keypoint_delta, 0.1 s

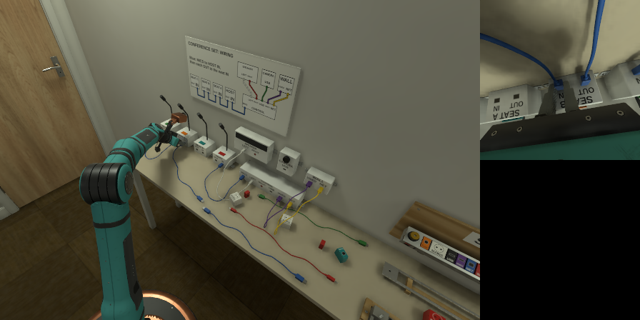R -308 842 1112, 44 69 58, -79 0 61, 15. Base. Camera 880, 3 65 76, 100 -5 0

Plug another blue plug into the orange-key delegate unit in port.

R505502507489498510513498492
